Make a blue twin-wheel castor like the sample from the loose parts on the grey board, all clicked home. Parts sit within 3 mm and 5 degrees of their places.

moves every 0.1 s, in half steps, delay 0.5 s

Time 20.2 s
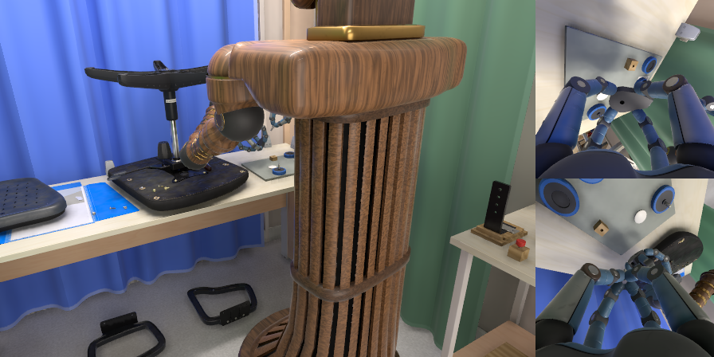C522 R506608715444579475435439454004t500488674i512500674m500511673r488500674e621577665 L486629700565570529483476596050t500536676i534501676m500466676r466500676e433604578

hold
hold
R492508491505504497500t500517489i472501479m500475482r528501478
R484516483509506497500
R484514485 Li481499491r520504490
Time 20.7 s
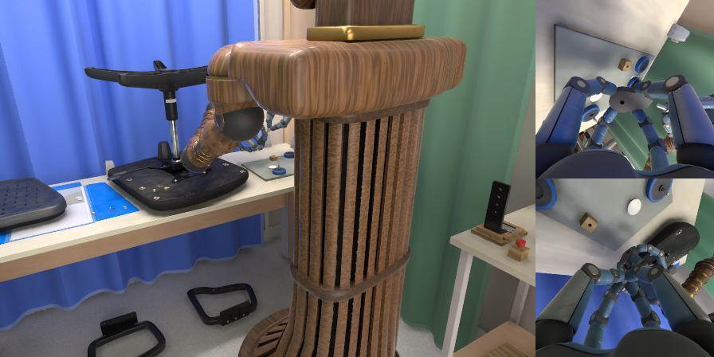C522 R501612713439575473438434457004t500488674i512500674m500511673r488500674e620582664 L486629701568566531480476595050t500536676i534501676m500466676r466500676e433605577

R488510490
R490512493
R490512493
R488512492
R488512492
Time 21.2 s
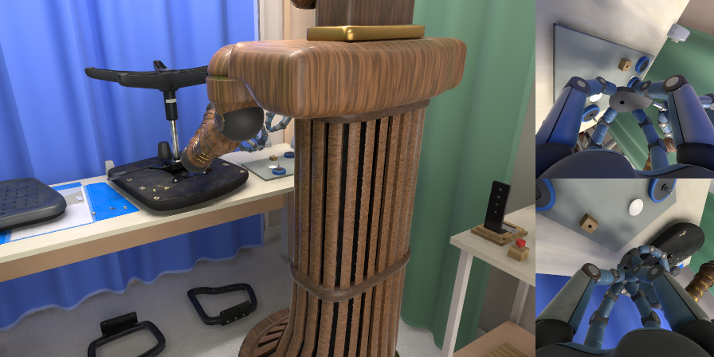C522 R499614711440577477436437456004t500488674i512500674m500511673r488500674e621583664 L486629701568566531480476595050t500536676i534501676m500466676r466500676e433605577

R488512492
R486514490
R484518489e489506503
R483518489
R484514489 Li479500490r518505492
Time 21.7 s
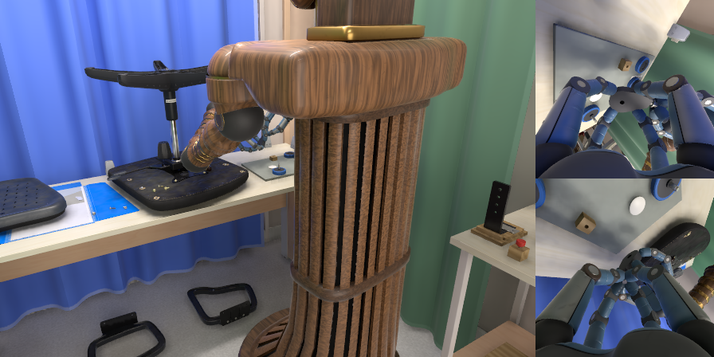C522 R496618710440577477436437456004t500488674i512500674m500511673r488500674e619585664 L486629701568566531480476595050t500536676i534501676m500466676r466500676e433605577

R490510491500500500500t500517488i473500480m500474481r527500480 Lt500487494m499521490r518501491
R500500494
R507488496
R511482499
R512482502
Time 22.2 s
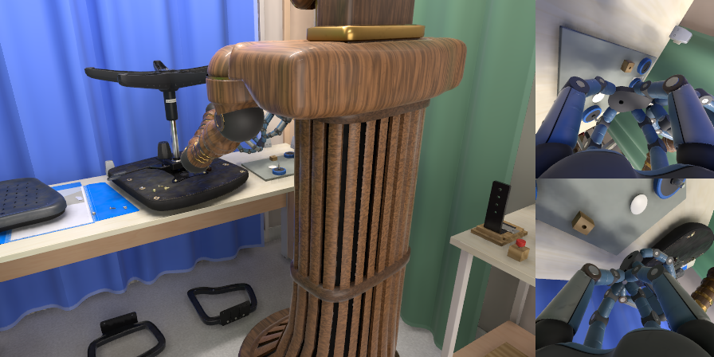C522 R494621710440577477436437456004t500488674i512500674m500511673r488500674e618586664 L485631701568567531479477595051t500536676i535500676m501465676r468499675e433606576

R508488500 Li481499491r520502490
Lm501519491r521501490
Li483497492r522501490
hold
hold
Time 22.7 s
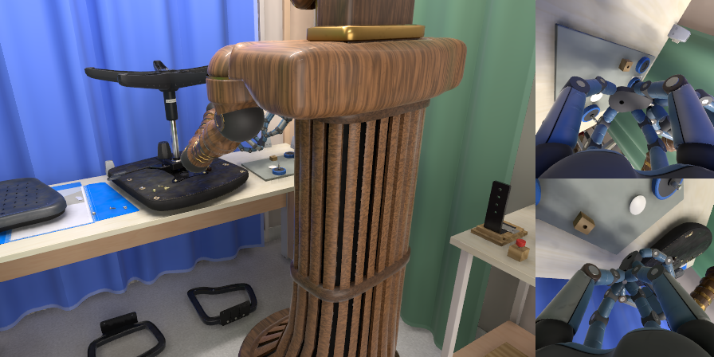C522 R496618710440577477436437456004t500488674i512500674m500511673r488500674e620585664 L486629701568566531480476595050t500536676i534501676m500466676r466499675e433605577

R501498498
R497502497t500513491i478500485m500480486r521500485
Rt500505498i492500496m500493496r508500496
R499498498t500499500i501500500m500501500r499500500
Rt500499500i501500500m500501500r499500500
Rt500499499
hold
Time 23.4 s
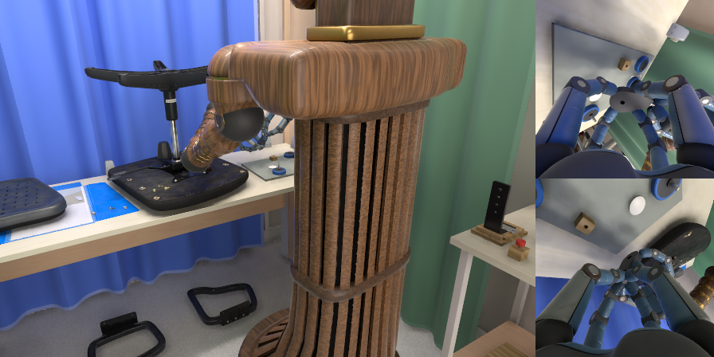C522 R496618710440577477436437456004t500488674i512500674m500511673r488500674e620585664 L486629701568566531480476595050t500536676i533501675m499467676r466499676e433605577

Li483496492r522502489
R501496498i499500499
R510486503
R519474508498498499500t500501500r501500499
R531462515496498501500m500499499e502474507 L502496494501502502500
R536458519494500498500t500497500i503500500m500503500r497500500 L505496491501502504500
R536472519494504492500t500493502i507500502m500507502r492500502 L511494483499504510500
R530488517494510484500t500492503i509500504m500509504r491500504 L518494474497506516500
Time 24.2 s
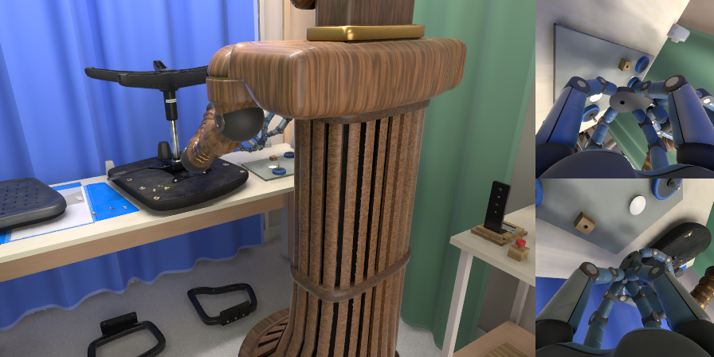C522 R496618710440577477436437456009t500485675i514500675m500514674r486500675e620585664 L486629701568566531480476595050t500536676i533501675m499467676r466499676e433605577

R524504518496516478500t500489504i512500504m500512504r488500504 L523492465498506522500
R521516515497518474500t500493503i508500503r492500503 L529492459496508526500e503494505
R521522515497520474500t500490501i510500501m500511501r490500501 L532492455496512528500e507490512
R520522516499522475500t500497500i503500500m500504501r496500500e490464512 L534492456494512527500
R520524516500524473500t500493500i507500500m500507501r492500500 L533492458492512527500
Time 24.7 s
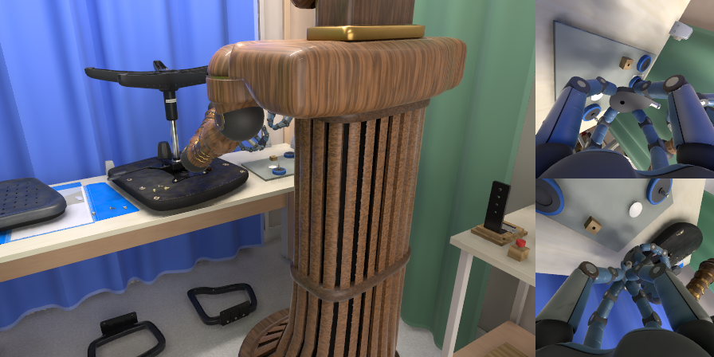C522 R505610715443578475432438461017t500481676i518500675m500517675r482500675e622577665 L488629699565570529484475595050t500536676i533501675m499467676r466499676e433605577

R519522514502524473500t500497501i503500501m500503501r496500501 L533490458493512525500t499487494i483495492r523503489
R519522514503522476500t500492500i509500500m500508500r492500500 L534492456494512525500
R519522514503524476500t500498500i503500500m500503500r497500500 L534492456492512527500
R521522515503524476500t500493500i508500500m500507500r493500500 L533492458490512526500
R521522515505524476500t500498500i503500500m500503500r497500500 L535492458491514524500
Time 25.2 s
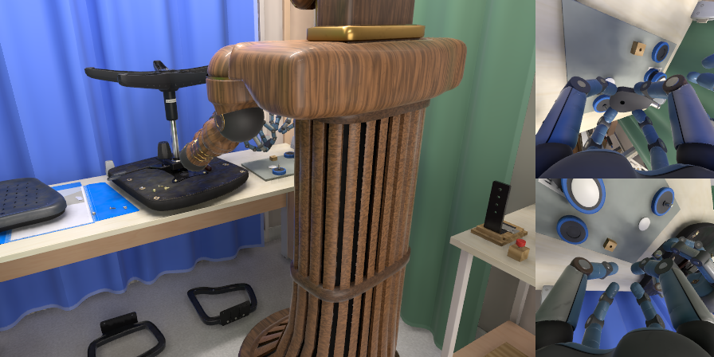C522 R512616721458589481413455478041t500470679i530500678m500530678r470500678e620568668 L496628687547585522498476597050t500536676i533501675m499467676r466499676e433602578

R519522514505526476500t500493500i508500500m500508500r492500500 L533492458491514524500e519460529
R519522514507526477500t500498500i502500500m500503500r498500500 L533492458490514526500e512446529
R519522514509524478500t500493500i507500500m500507500r493500500 L533492458491512524500e514440531
R517520511508522479500t500498500i503500500m500502500r498500500 L530494461489512522500e516440530
R514514510507518483500t500493500i508500500m500507500r492500500 L524494468490510518500e518450524
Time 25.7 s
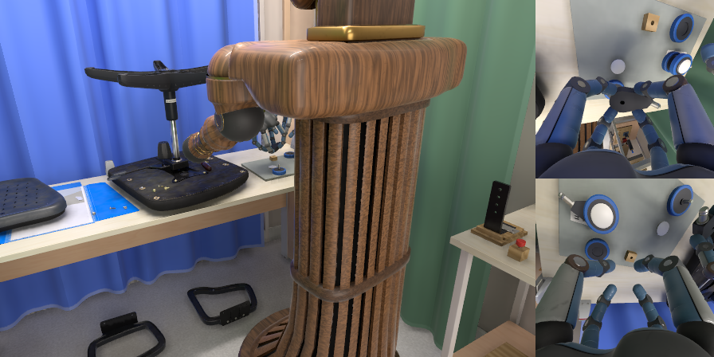C522 R518624726477597490403477499057t500461679i538500679m500538679r462500679e617562670 L504627676526596512515483598050t500536676i533500675m499466676r466499676e436595584

R510510507505512489500t500492500i508500500m500508500r492500500 L515494477492506512500e518466518
R506504502504506495500t500493500 L508496488496504505500t499487495i484495493e510482509
R501500498 Lt499487494r523503488
L501498496t499487494
Lt499487494m502518492
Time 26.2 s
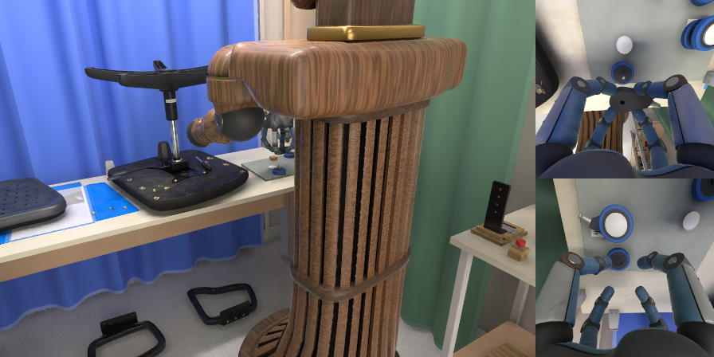C522 R524631730496600498402496522070t500455679i545500679m500545679r455500679e613557672 L512626664504600503529496596050t500536676i533500675m499466676r466499676e439581591

Lt499487494
Lt499487494
Lt499487494r523504488
L501498496t499487494m502519491
Lt499487494i484494493
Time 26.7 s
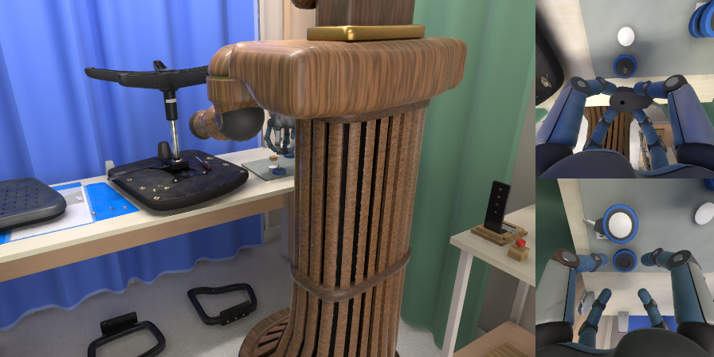C522 R525632731500600500403500526086t500447679i552500679m500552679r448500679e612557672 L513626662500600500531500595050t500536676i533500676m499466676r466499675e440578592

L501498498t499487494r524504488
L501498498t499487494
Lt499487494
L496506505t499487494e505492506
L492518521t499487494e504480507
L487526530t499487494e506480508
L488528528t498487494i485494493
L490532520t498487494
L494534515502500501500t498487494
L495532509t498487494
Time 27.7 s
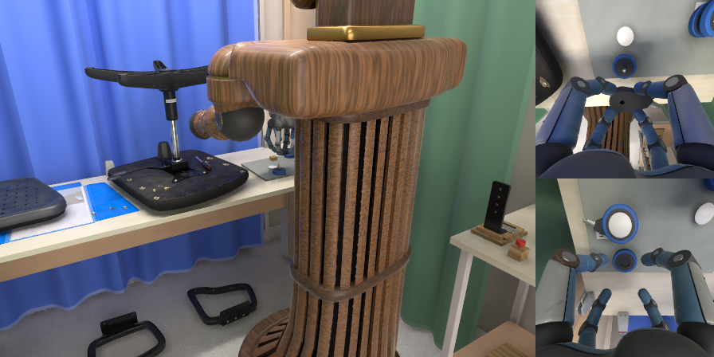C522 R525632731500600500403500526086t500447679i553500679m500552679r448500679e612557672 L513627664500600500531500595050t500536676i534500676m500466676r466499675e440576592

L498528501t498487494
L499522498t498487494r524504487
L499516496t498487494
L499512498t498487494
L499510498t498487494
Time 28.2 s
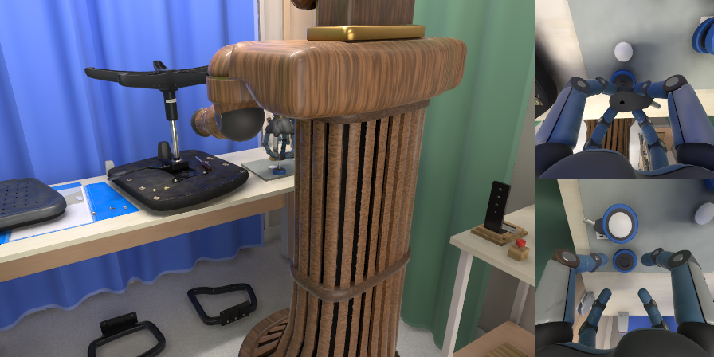C522 R525632731500600500403500526086t500447679i553500679m500552679r448500679e612557672 L511637671499600500531500595050t500536676i534500676m500466676r466499675e442577593

L501506498t498487494
Lt498487494
Lt498487494
L499498496t498487494r525504487
Lt498487494
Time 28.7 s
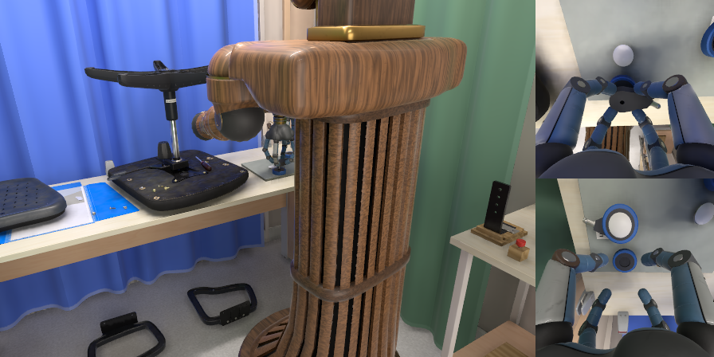C522 R525632731500600500403500526086t500447679i553500679m500552679r448500679e612557672 L511642671499600500531500595050t500536676i534500676m500466676r466499675e442580592

L501504498t498487494
L501514498t498487494
L499518496t498487494i486494494
L499516496t498487494
L501510498t498487494
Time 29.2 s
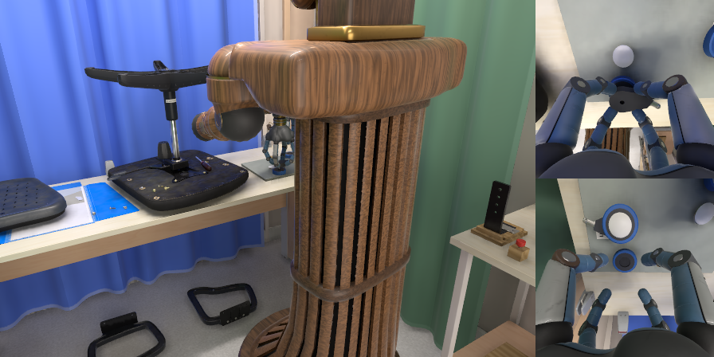C522 R525632731500600500403500526086t500447679i553500679m500552679r448500679e612557672 L511643671499600500531500595050t500536676i534500676m500466676r466499675e442580592

L501504498t498486494
Lt499493497i492497497m501510496r513502494
Lt500501500i499500500m500501500r501500500
Li501500500m500499500r499500500
Lt500502500i502500500m500499500r499500500
